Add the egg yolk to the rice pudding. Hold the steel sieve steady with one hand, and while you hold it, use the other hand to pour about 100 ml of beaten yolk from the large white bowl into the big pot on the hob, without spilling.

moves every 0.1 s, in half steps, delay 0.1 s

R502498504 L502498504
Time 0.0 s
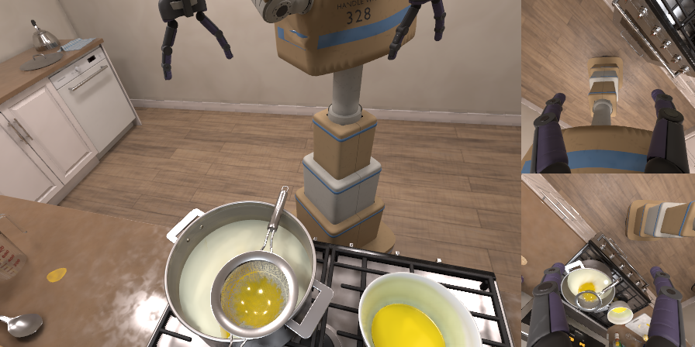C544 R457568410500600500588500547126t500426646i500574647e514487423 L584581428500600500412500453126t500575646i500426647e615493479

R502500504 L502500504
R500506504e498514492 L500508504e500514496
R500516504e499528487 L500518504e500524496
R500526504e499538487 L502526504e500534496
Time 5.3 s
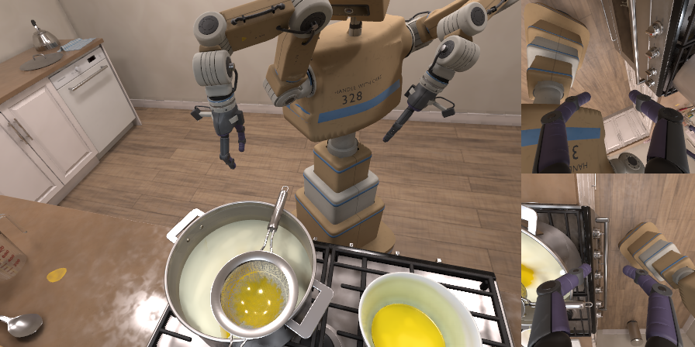C544 R469623394501600502528498596047t500466646i500530646e518549422 L575637417451587500450472418054t500539646i500468646e645570466

R518488479498466499500t500513498i500486497 L490492489504482524500t500501500i500491501
R520488477499464497500t500500501i500509502e491496503 L491492487505480522500
R520490477499466497500t500499501e487492509 L489492488505480522500
R518490479498466499500e490494505 L488492490504480524500
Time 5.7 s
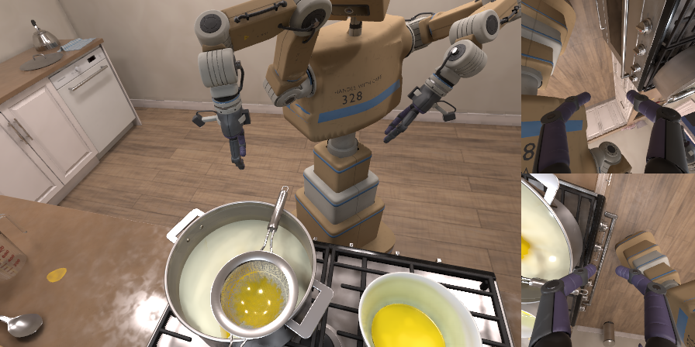C544 R474621388502600502501498600027t500475645i500519644e517549423 L572635414438578494468468411055t500536646i500465646e653577464

R518488479498464499500i500505501 L490492489504480524500
R521488478498466499500 L490490489505480522500
R520488477498466499500e483496504 L489492488505480522500
R520488477499464497500e481496504 L489492488504480524500
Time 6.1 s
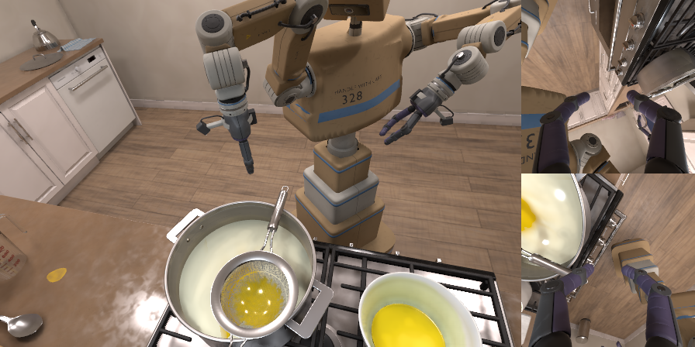C544 R478619382502600503475498597041t500471646i500528646e515548423 L569634411427567487487467406055t500536646i500464646e659585464

R518488479499466497500e482500495 L488490490504480524500
R518490479498466499500e484500495 L489492491505480522500
R518490479500466500500e482498498 L489492488505480522500
R520488477498464499500 L489492488504480524500
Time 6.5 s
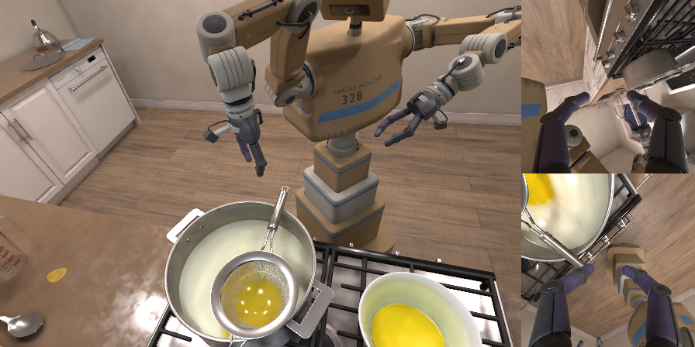C544 R482618377502600503451498587041t500471646i500529647e511547424 L567632407420555477506470405056t500536646i500464646e664593463

R520488477498464499500 L488492490504480524500
R518488479498466499500 L488492490503480521500
R518488479499466497500 L488492490505480522500
R518488479499466497500e472504492 L488490490504480524500
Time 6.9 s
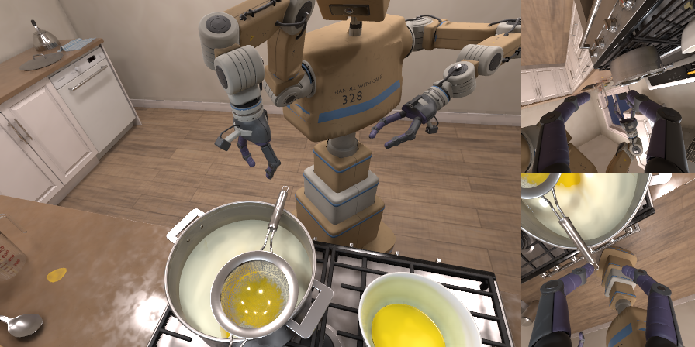C544 R486615371502600504429498571041t500471646i500529647e508548422 L564631403416542466526476406056t500536646i500464646e667601463

R518490479500466500500e473504490 L488490490504480524500
R520490480500466500500 L490492489503480521500
R520490480498466499500 L488492490505480522500
R516500482499470497500 L488492490504480524500
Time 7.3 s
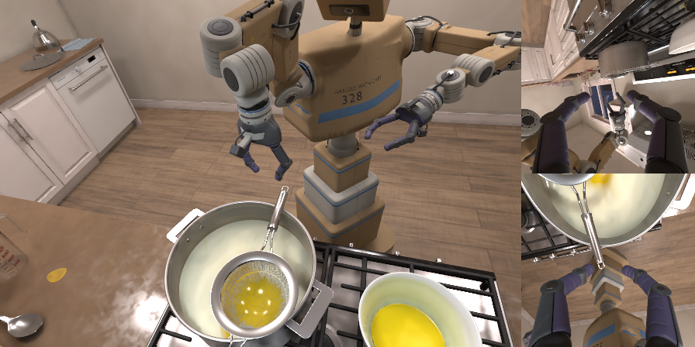C544 R490614365501600505413499550041t500471646i500529647e503549420 L561629400416529455543485411056t500536646i500464646e667609462

R516510486499474497500 L488492490503482521500
R514516490500480500500e510510485 L488494492503484518500
R509518494500486500500 L491494496502486515500
R504520500498492499500 L497494498501490510500
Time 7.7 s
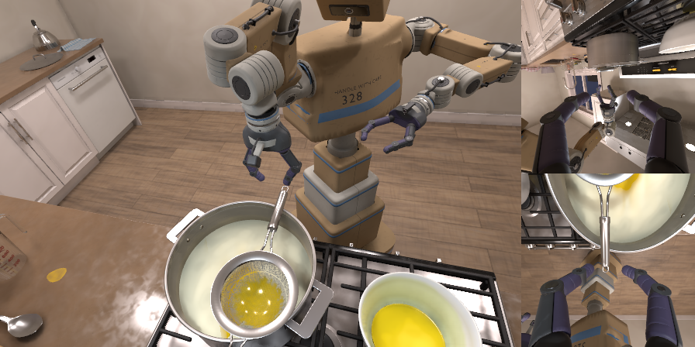C544 R493616361501600505405499531041t500471646i500529647e502551417 L558627397419518444556496417056t500536646i500464646e665618461

R502518504498496499500 L498494499500494507500
R502510504 L499496502
L498498503
hold
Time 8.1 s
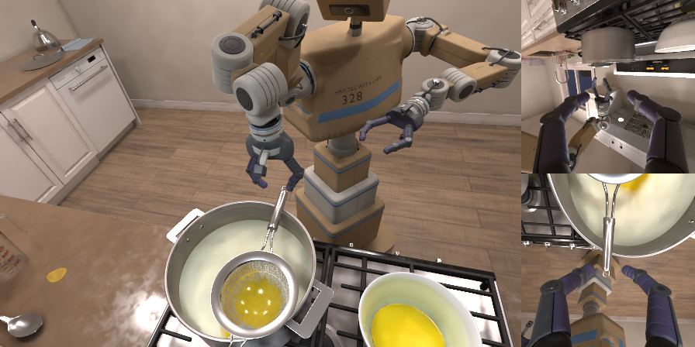C544 R494620361502600505404500527041t500471646i500529647e505552415 L557627396421514440560500420056t500536646i500464646e664621461

hold
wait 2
R501496506 L502496504
R502496508 L503494507
hold
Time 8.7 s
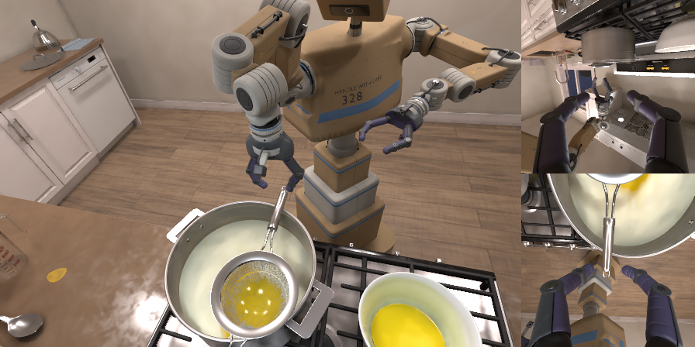C544 R494620361502600505404500528041t500471646i500529647e506552415 L557627396421514440560500420056t500536646i500464646e664621461

R501496506
hold
hold
R501504503
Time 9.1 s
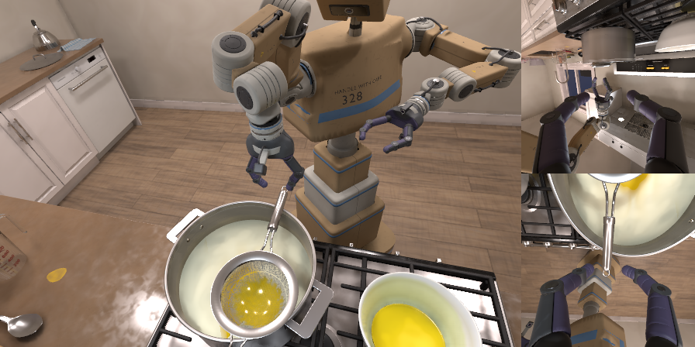C544 R494620361502600505404500528041t500471646i500529647e506552416 L557626396421514440560500420056t500536646i500464646e664620461

R501510503
R502520504
R502530501
R502536501
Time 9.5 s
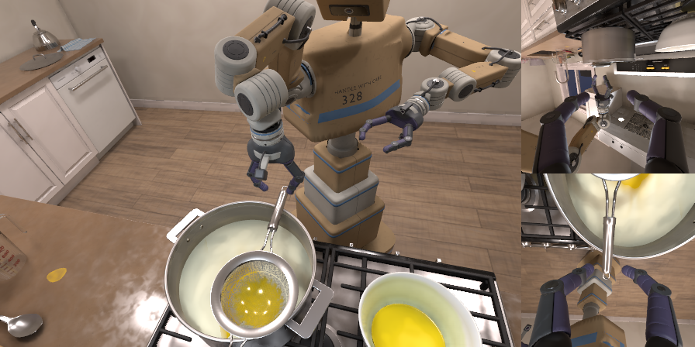C544 R494623361502600505404500528041t500471646i500529647e508553414 L557626396421514440560500420056t500536646i500464646e664620461

R502538501
R502534504499498502500
R501528506
R501522506
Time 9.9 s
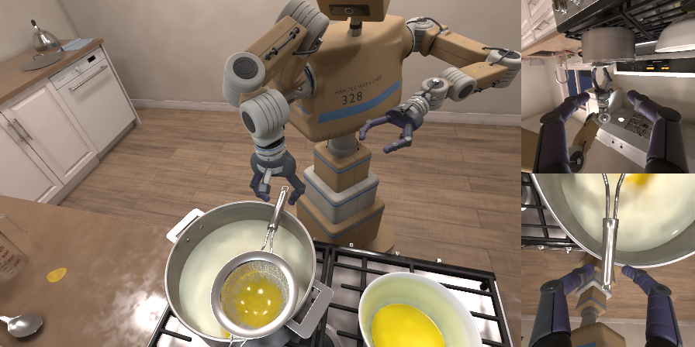C544 R494632360501600505404500527041t500471646i500529647e514556411 L557626396421514440560500420056t500536646i500464646e664620461

R501518503
R501512503
R501506506
R501500506
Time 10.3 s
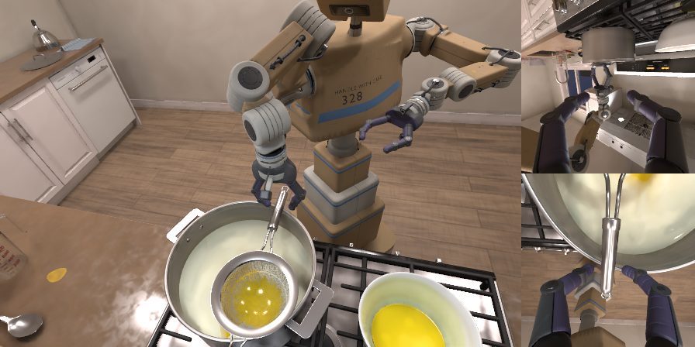C544 R494636361501600505404500527041t500471646i500529647e517558409 L557626396421514440560500420056t500536646i500464646e664620461

hold
hold
Rt500505500i500495500
hold
Rt500505500i500495500
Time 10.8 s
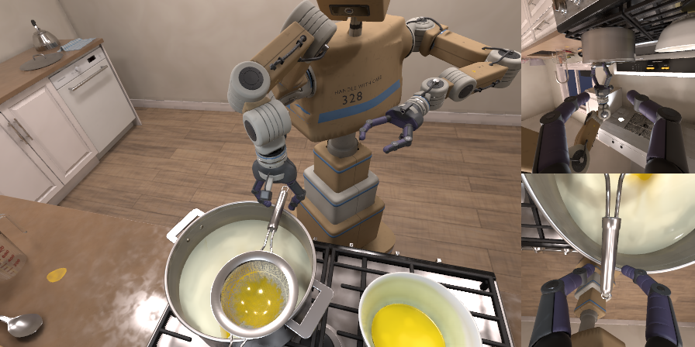C544 R494636361501600505404500527037t500473646i500527647e517558409 L557626396421514440560500420056t500536646i500464646e664620461

Rt500505500i500495500
Rt500505500i500495500
Rt500505500i500495500
Rt500505500i500495500
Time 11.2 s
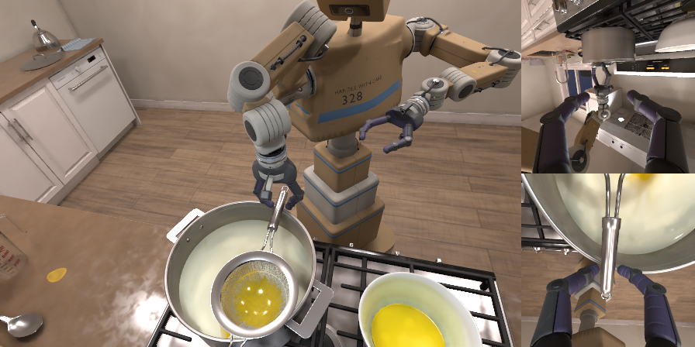C544 R494636361501600505404500527025t500479646i500521647e517558409 L557626396421514440560500420056t500536646i500464646e664620461

Rt500505500i500495500
Rt500505500i500495500
Rt500506498i500492497
Rt500517492i500475488
Rt500528484i500460475
Rt500531482i500457471
Ri500457471
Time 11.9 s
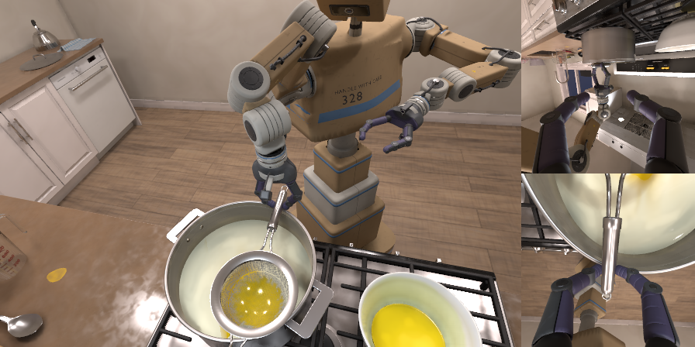C544 R494636361501600505404500527014t500485645i500516646e517558409 L557626396421514440560500420056t500536646i500464646e664620461

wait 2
R501498506 L501498503
R502498511 L499498502
R505496518 L497500501
R507496523 L497500501
R509498527500502500500 L497502501
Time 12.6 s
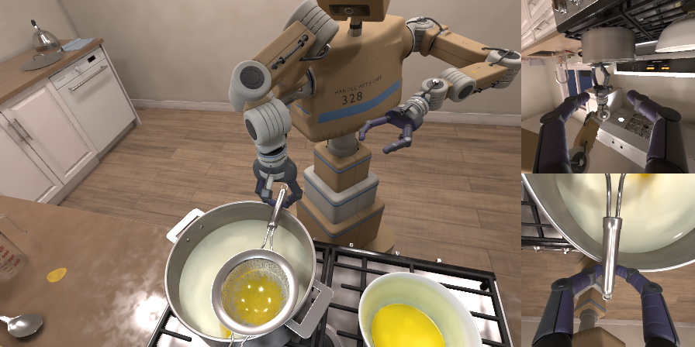C544 R494636362501600505404500527014t500486645i500516646e519558410 L557627396421514440560500420056t500536646i500464646e664621461

R512500529500504500500 L497502498
R515500529500508500500 L495502497
R517502525500512500500 L494504498
R520504520501514498500 L494504498
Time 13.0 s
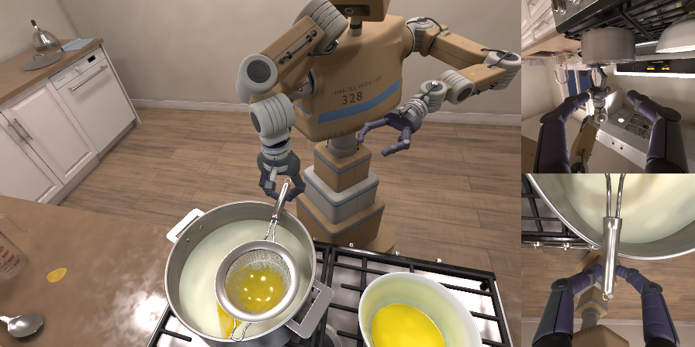C544 R497637367501600504405500530014t500486645i500516646e524557413 L556628395421514440560500420056t500536646i500464646e663621460

R526504519503518499500 L495504497
R527504517502520501500 L495504497
R529504514500520500500 L497504498
R530506512500518500500 L497502498502498501500
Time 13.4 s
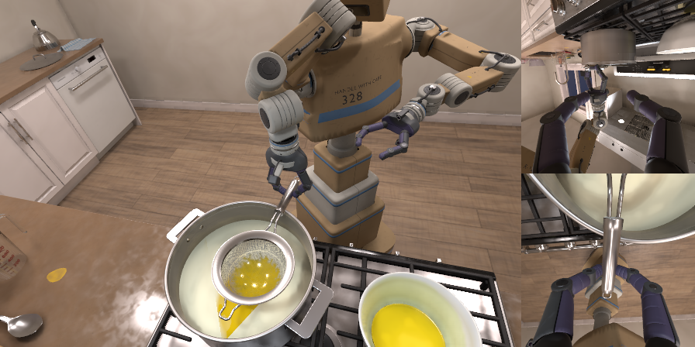C544 R502637371502600504409499542014t500486645i500516646e529557417 L554629393421514441560500420056t500536646i500464646e661623459

R530506512500518500500 L495502497
R531504511501518498500 L495504497
R531502508501518498500 L494504498
R529500507500518500500 L494502498
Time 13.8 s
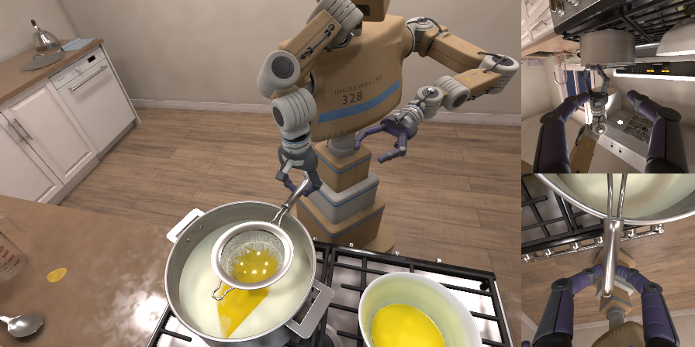C544 R508639373502600504416500554014t500486645i500516646e533557419 L553631392421514440561501421056t500536646i500464646e659624459

R530498505500516500500 L495502497
R530496505500516500500 L497504498
R531496503500516500500 L494504498
R531496503498516499500 L494504498
